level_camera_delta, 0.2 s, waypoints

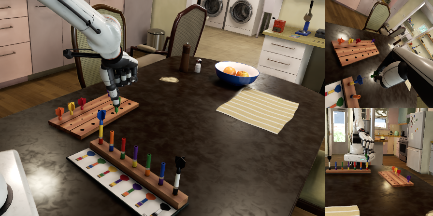R -104 467 968, 16 99 3, 2 -4 100, 0, tips 21 52 176, 23 76 178, 9 64 89, -15 60 79, -31 60 72. Camera 659, 5 45 89, 99 -11 0

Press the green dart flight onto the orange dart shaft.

R500492453498500500500t504532487i507468485m500500500r500500500l501500500
